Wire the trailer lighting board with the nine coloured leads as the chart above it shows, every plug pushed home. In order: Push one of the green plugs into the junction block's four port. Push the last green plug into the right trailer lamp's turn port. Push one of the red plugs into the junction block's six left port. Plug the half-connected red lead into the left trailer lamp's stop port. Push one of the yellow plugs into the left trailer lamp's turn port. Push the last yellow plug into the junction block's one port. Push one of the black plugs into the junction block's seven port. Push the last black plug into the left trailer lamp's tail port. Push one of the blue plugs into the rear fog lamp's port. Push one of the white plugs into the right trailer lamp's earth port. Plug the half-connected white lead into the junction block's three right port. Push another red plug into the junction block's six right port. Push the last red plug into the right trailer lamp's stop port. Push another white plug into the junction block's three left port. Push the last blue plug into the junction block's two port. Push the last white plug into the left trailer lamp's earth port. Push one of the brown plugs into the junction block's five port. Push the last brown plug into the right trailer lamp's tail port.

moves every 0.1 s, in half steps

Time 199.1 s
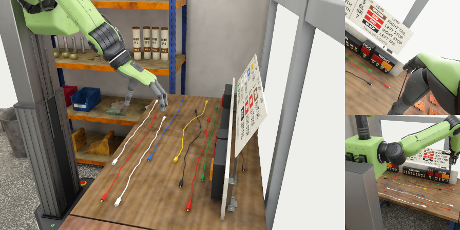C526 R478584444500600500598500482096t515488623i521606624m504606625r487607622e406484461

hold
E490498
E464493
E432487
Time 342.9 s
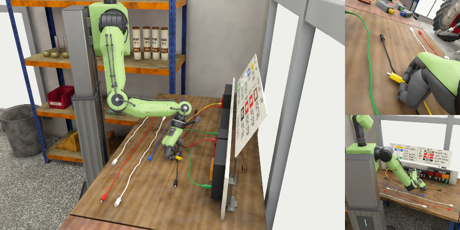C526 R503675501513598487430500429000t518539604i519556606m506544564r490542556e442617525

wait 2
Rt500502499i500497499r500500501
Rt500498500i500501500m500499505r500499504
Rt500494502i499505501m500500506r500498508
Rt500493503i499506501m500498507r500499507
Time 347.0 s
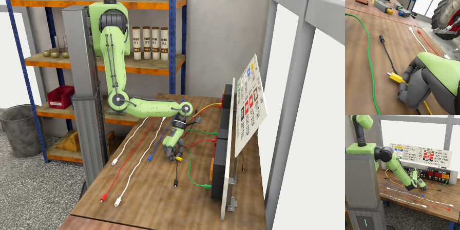C526 R503675500514598486427500431000t518539604i519557606m507543567r490540559e443617525

R500502500m500500497r500501498
Rr500501498
Rt500505498i501494498m500501498
Rt500506497i501493497r500501499
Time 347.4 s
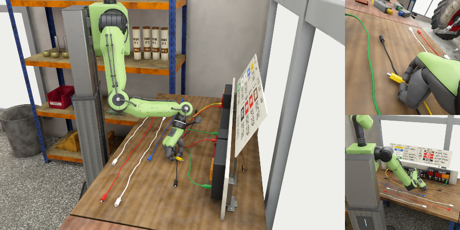C526 R503675500514598486427500431000t518539604i519556607m507544564r490541557e443617525

Rt501508496i502492496m500501499
Rt501509496i502491496m500501499r499502499
R501498502t501510495i502490495
R500482500497498499500
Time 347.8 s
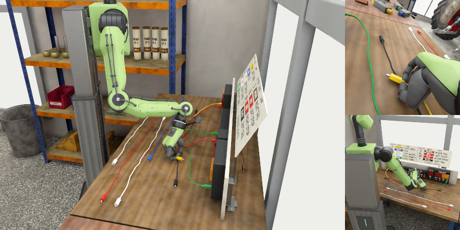C526 R503675500514598486427500431000t518540605i520556607m507545563r490543556e443617525

R499464498494494496500t501509496i501491495
R498456501494494494500t500505498i499494497
R499460503494494496500t500504499i499496498
R500474500497496497500i499495498
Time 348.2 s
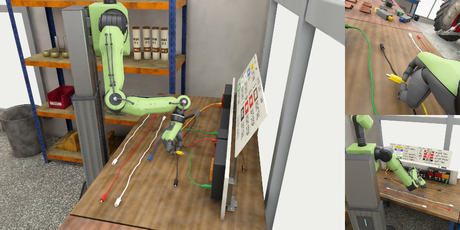C526 R503667500518597482430500428000t517539605i519556608m507545563r489543556e440615522

hold
hold
hold
R504482505499490496500
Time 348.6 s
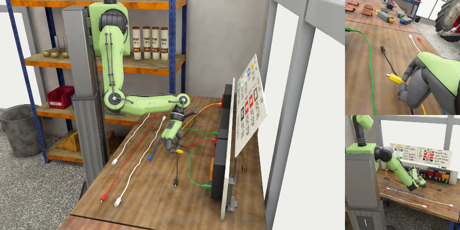C526 R503666499519597482431500428000t517539606i519556608m507545562r489543556e439615521

R512464515499478492500
R522454539504470488500
R531456565510468486500
R539464586516472484500
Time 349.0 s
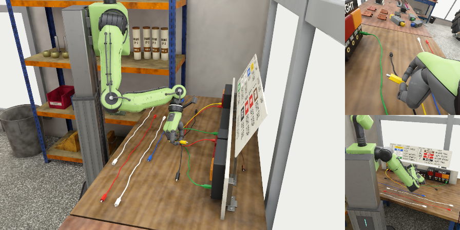C526 R508657507529595489446507416000t517539606i519556608m507545562r489543556e436614520

R542476596520478485500
R543484599524484485500
R543490599525486487500
R546496601526488489500
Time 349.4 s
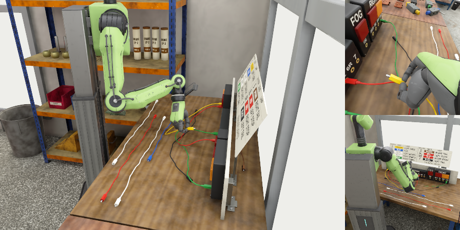C526 R517653528539591509459526412000t517539606i519556608m507545562r489543556e439620530

R550500599526490491500
R551504599526490495500
R553508596527490497500
R555514595525490500500
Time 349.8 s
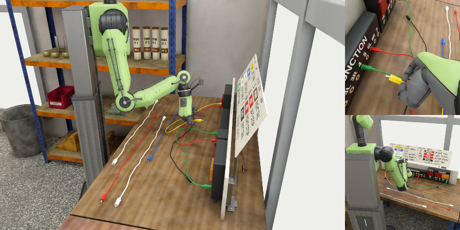C526 R528653549542586529467544416000t517539606i519556608m507545562r489543556e447625546

R556520593524490502500
R558530581519488506500t501506497i501494497
R555540567516488509500
R545542544510492509500t501507496i501493496
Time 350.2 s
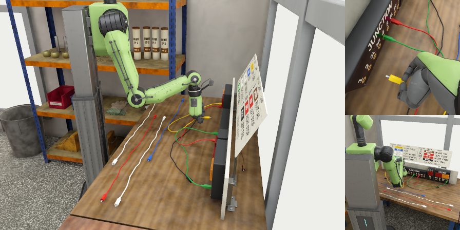C526 R540659567535582544472555421000t517539606i519556608m507545562r489543556e459626560

R530536519503494509500t502508496i502492495
R515520505t502510495i502491495
R504506501t502508496i502492496
R499502498500500500500t501505498i501495497
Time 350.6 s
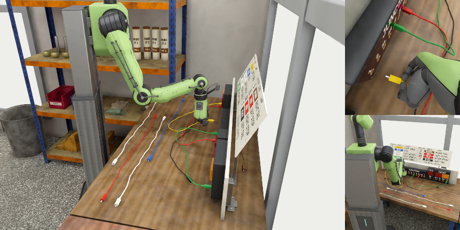C526 R544664570530583547472555421000t518540606i520556608m507545562r489543556e464624563

R499500498i500495497
R502500499
R514500497499502504500i500494497
R524500496499502509500
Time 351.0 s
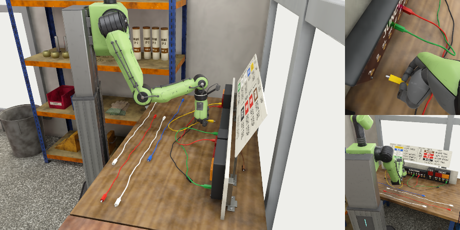C526 R545665570530583547471554421000t517540606i519556608m507545562r489543556e465624563

R530498496500502511500
R528498496499502509500
R522498497
R514498497
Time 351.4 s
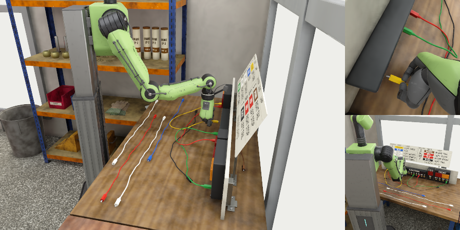C526 R551664569525585546467552422000t517540606i519556608m507545562r489543556e473620564

R511500496
R511498496
R509498497
Rt502506497i502493496
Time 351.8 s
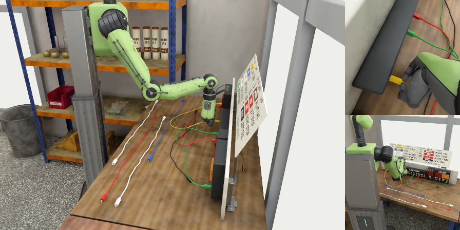C526 R552664568525585546466552422000t516540606i519556608m507545562r489543556e475619563

Rt502508496i502492495
Rt503509495i502491494
Rt502510495i501489494
R506498500t503511493i502488493
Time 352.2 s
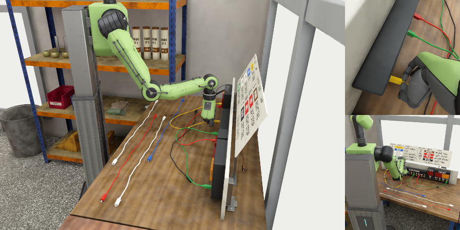C526 R552664568525585546466552422000t516540606i519556608m507545562r489543556e475619563

R513498500i502488493
R520498497499500498500
R526496495t503511494
R528494496
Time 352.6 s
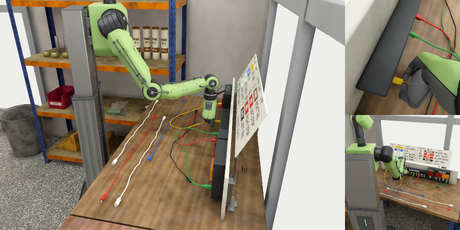C526 R554664568525585546466552422000t515541605i519556608m507545562r489543556e477618563

R527494497501500496500
hold
hold
R511498500500498500500
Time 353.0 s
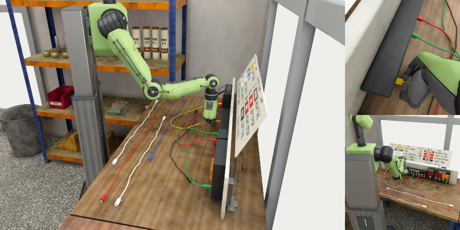C526 R555664568526585545466552422000t514541605i519556608m507545562r489543556e477618563

R505502502501498502500
R501502504t504507496i501491494m500499503r501499502
R501500504t503499500i500498498m500498507r500499505
R501500502t503494501i500504500m500499507r501496508
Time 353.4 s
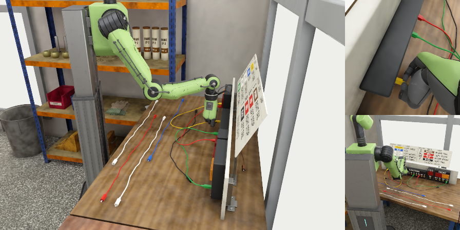C526 R554665568525585546466552422000t515540605i519556608m507544566r490542558e477618563

Rt503493501r500498508
Rt502494501i499504500m500500502
Rt502495501m500500502r500500503
R500498500t501495501i500503500m500500502
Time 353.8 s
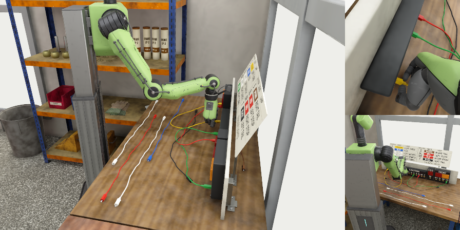C526 R555664568525585546466552422004t518533606i518561608m507543570r490540566e477618563

R490484495499502498500t500498500i500502500m500500502
R478470485496506495500m500500502
R468466456492512494500t499501500m500500503
R460470429486514496500
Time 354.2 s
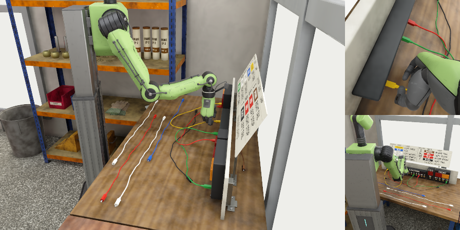C526 R551659564530586542464551421007t518531606i518563608m507543573r490540566e473620560

R460480410481516500500
R461490401480516503500
R464496398478516503500
R464500398479516505500
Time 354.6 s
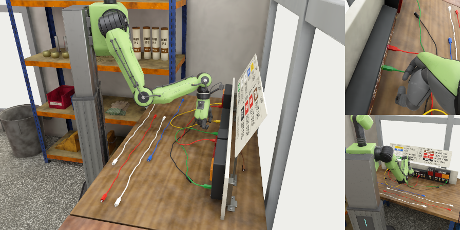C526 R543657543533591526455539420007t517531607i518563608m507543575r490540566e467620548

R464502398479516507500
R462502399479516507500
R462502397479516507500
R460504397479516507500
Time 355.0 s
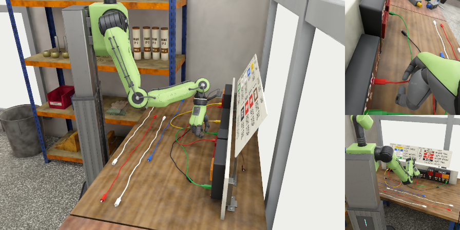C526 R535658521530595508444524421007t517531607i518563608m507543575r490540566e462618535

R461504399480518509500
R459504400480518509500
R459504400480520509500
R456508403482520508500
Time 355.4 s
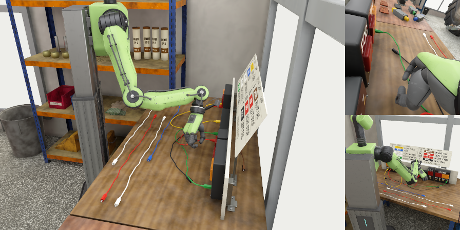C526 R526659499524597490432509427007t517531607i518563608m507543575r490540566e459613525

R454510404482522508500
R452510405482524508500
R454516410486526507500
R459522419487526505500
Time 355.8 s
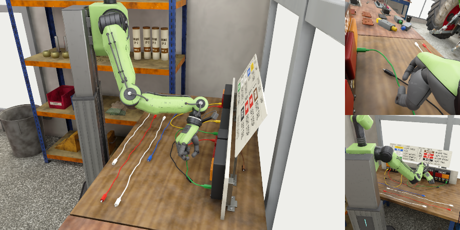C526 R517662478515596475421496439007t517531607i518563608m507543575r490540566e458609518

R471526442492524501500
R486524465495520498500
R493516487
R497504497499504498500
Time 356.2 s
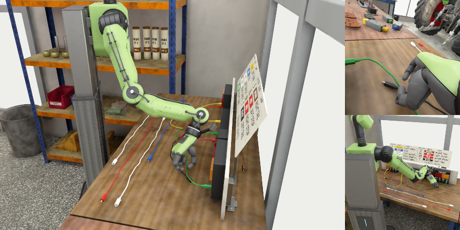C526 R512667469511595470413495451007t517531607i518563608m507543575r490540566e461607518

R498500501
hold
R498500501500500500500
R489504500498504501500
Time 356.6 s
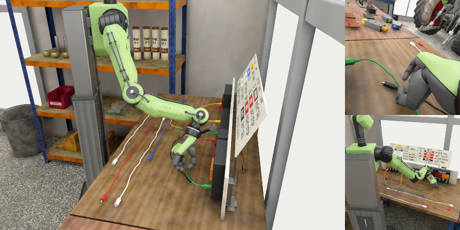C526 R512667469511594469412495452007t517531607i518563608m507543575r490540566e461607518

R478510497497506503500
R477522495
R487532494502502499500
R510528492504500494500
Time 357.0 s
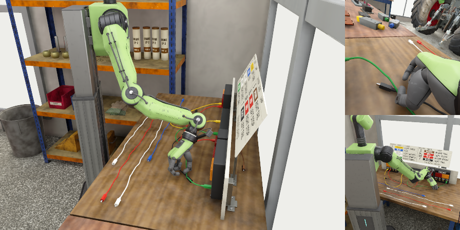C526 R508672468510594469411494455007t517531607i518563608m507543575r490540566e460608518

R529518492506498492500
R528514495506498492500
R518514498
R508510499
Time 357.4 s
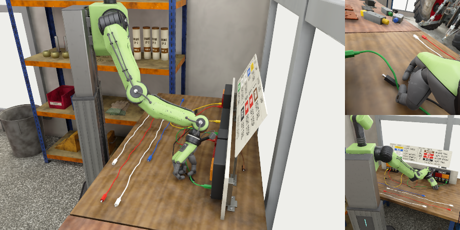C526 R513674467515595472411500454004t517534604i518563608m507543575r490540566e464607520

hold
R499506498500500500500t501496503
Rt500500503i500496500
Rt501498503i500499500
Rt501500501i501496498m500500499r500500499
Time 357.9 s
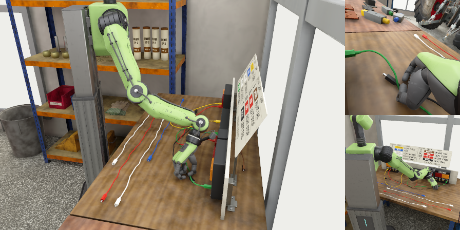C526 R514674467515595472412500453001t517536604i518561608m507543575r490540566e465607520

Rt501505499i501493496m500500497r500500497
Rt502509497i502489495
Rt500497502i499501501m500500501r500500501
Rt500500501i500500501m499500500r500501500
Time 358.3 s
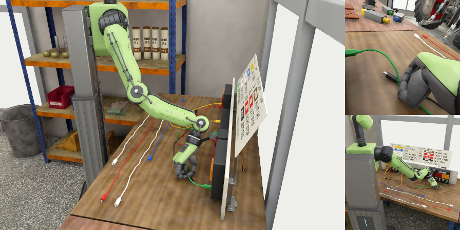C526 R514675467515595472412500453000t518540602i519555605m507543573r490540565e465607520

Rt499495504i499504503m500500502r500500502
Rt500497503i500499501m499500500r500500501
Rt500498504i500499502m500500501
Rt499501503i500496501
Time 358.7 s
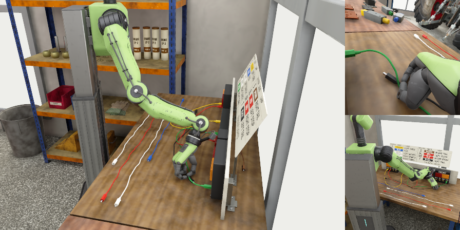C526 R514675467515595472411500453000t518540604i519555607m506543574r490540566e465607520

Ri500496501
Rt499501503i500495500
R497506499t500501502i501495499
Rt500502502i501495499
Ri501495498
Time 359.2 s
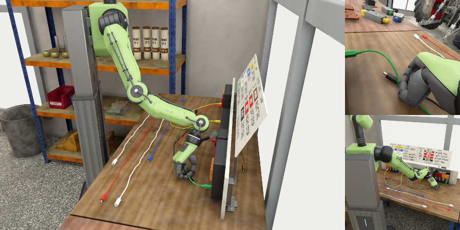C526 R514674467515595472411500453000t518541605i519552609m506543574r490540566e465607520

hold
Rt500502501
hold
Rt500498501i500497498
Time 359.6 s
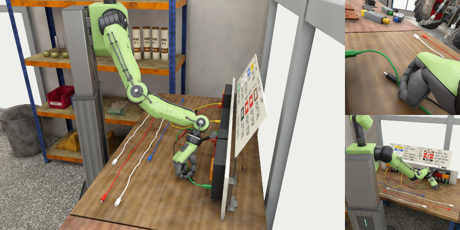C526 R514674467515595472411500453000t518542605i519552609m506543574r490540566e465607520

Rt500502499i501494496m500500499r500500499
Rt501507496i502490493m500500497r500500497
Rt502511494i503487491
Rm500500497r500500497
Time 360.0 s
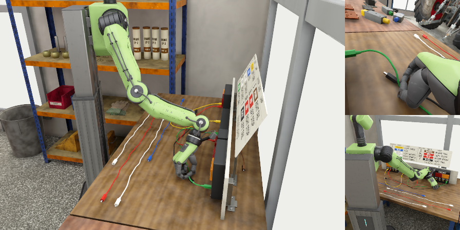C526 R514674467515595472411500453000t518541605i519551607m506543571r490540563e465607520

R502502499500500500500t501510495i502488492m500500497r500500497
Rm500500497
Rm500500497r500500497
Rt502511494i502489493m500500497r500501497
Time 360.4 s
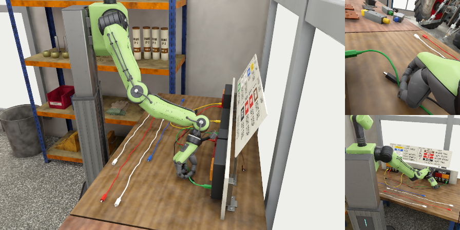C526 R514674467516595472411501454000t518541605i520550607m506543567r490540560e465607520

Rm500500497
R502500499m500500497r500501498
Rr500501498
R500502500m500501498
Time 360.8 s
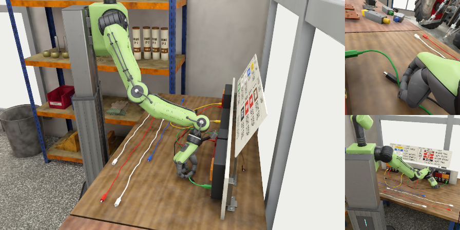C526 R515674467516595472411501453000t517541605i519550607m506544564r490542557e465607520

Rr500501499
Rr500501499
Rt501505497i501495496m500500502r500500502
Rt500496500i499506499m500500504r500499505
Rt500489502i498513501m500500507r500496507
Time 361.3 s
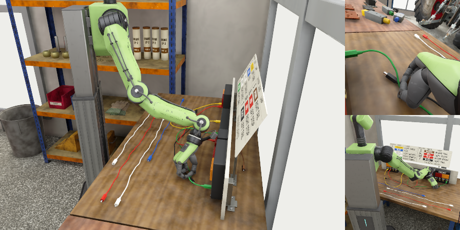C526 R515674467516595472412501453000t517541604i519552607m507544565r490542558e465607520

Rt500487503i498513501m500499505r500498507
Rt500487503m500500503r500499505
Rt500490503m500500502r500501503
Rt500492502m500500504
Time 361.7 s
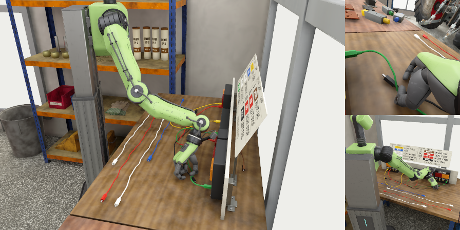C526 R515674467516595472411501453009t518530605i518565608m507544570r490540565e465607520

Rt499493502
hold
Rt499496502
hold
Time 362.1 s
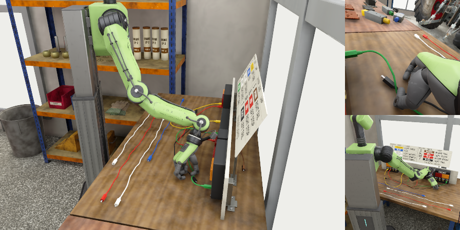C526 R515674467516595472411501454012t518527606i517565608m507544574r490540566e466607520

Rt499498503
R498500501t499499502i500498500
R491490499496502499500t499502501
R483478495489504500500i500499500
R474460492482508498500t500503498i501496498r500500499
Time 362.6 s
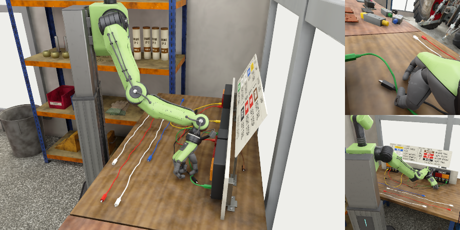C526 R513672466516594468411500455010t517529607i518563608m507544574r490540566e463607519

R465448491480510497500t500503499i500499500r500500501
R454458489479510501500t501503499i501496499r500500499
R444478486483510506500t500501501i499501501r500500501
R450492486487508507500
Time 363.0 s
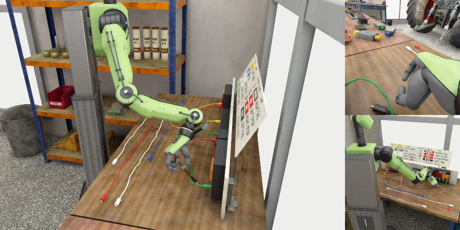C526 R504664464513588455408493462005t518532606i518561607m507544574r490540566e453607514

R466496487491504505500
R482496491i500501500
R493498498498502501500
hold
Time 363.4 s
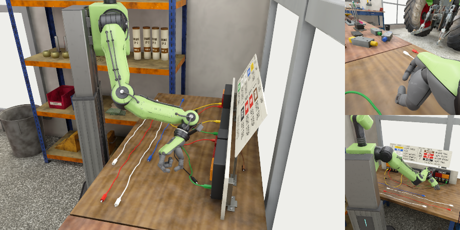C526 R499663461510586451407490464006t517532607i518563608m507544574r490540566e450606513

hold
B500500501
B500500508
B500500519
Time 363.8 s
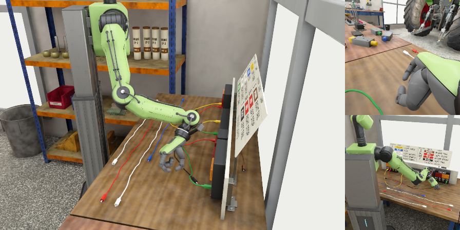C526 R501663463510586451408490463007t517532607i518563608m507544574r490540566e451606513

B500500525
B500500517
hold
hold
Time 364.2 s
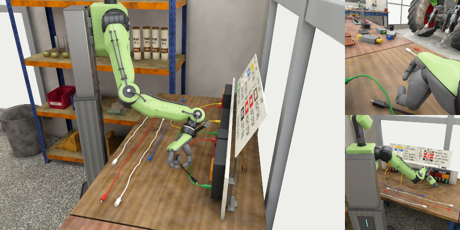C526 R507663467512586451409490459007t517532607i518563608m507544574r490540566e456606515

R513502501504498499500 B500500500
R530506502508498498500
R536512502510498497500
R530514502508498498500
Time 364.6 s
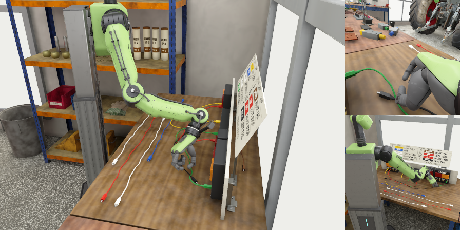C526 R513665467514589456410494457007t517532607i518563608m507544574r490540566e460606517

R516508499506498498500
R504502501502498499500
hold
hold
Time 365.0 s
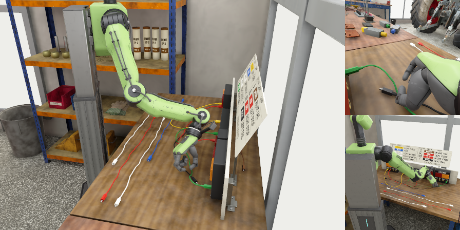C526 R514666467515589458410495456007t517532607i518563608m507544574r490540566e462606517

R507512496502490499500
R514526492506482498500
R518534491508476498500
R519532493508474498500
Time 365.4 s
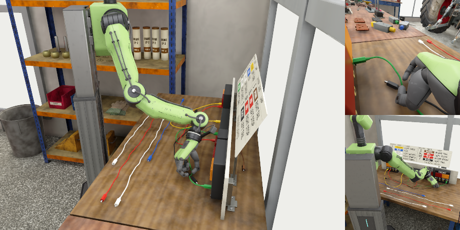C526 R517671466521591464417498445007t517532607i518563608m507544574r490540566e461607518

R513528496506482498500
R506524500503492497500
R502514501
Rt500499500
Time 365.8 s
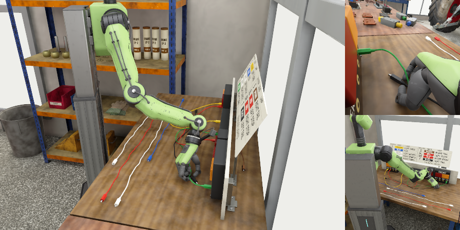C526 R519674466525591468420500440006t518532606i518563607m507544574r490540566e461607518

Rt500500501
Rt500505498i500496498m500500499r500500498
Rt501510496i502491496m500500497r500500497
Rt501512495i502489495
Rm500500497r500500497
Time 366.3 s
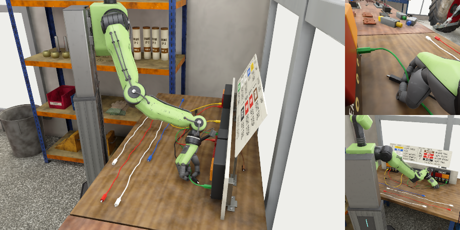C526 R519675466525591468420500440000t518539603i519557605m507544571r490540564e461607519

Rt500506498i500495498m500500497r500500497
Rt500504499i500496499m500500497r500500497
Rt500501500i500498500m500500497r500500497
Rt500502500i500497500m500500497r500500497
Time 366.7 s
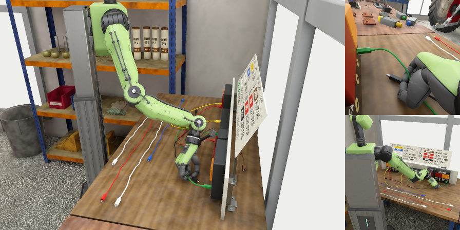C526 R519675466525591468420500440000t518540604i519556605m507544568r490540560e461607519

R500502500t500504499i500496499m500500497
Rt500506498i501494498m500500497r500501498
Rt500508497i501493497r500501498
Rt501509496i502492496m500501498
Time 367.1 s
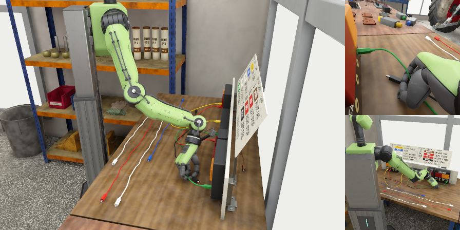C526 R519675466525591468420500440000t518540605i519556606m507544564r490541557e461607519

Rt501510495i502490495r500501499
hold
Rr500501499
R493502506t501510495r500501499
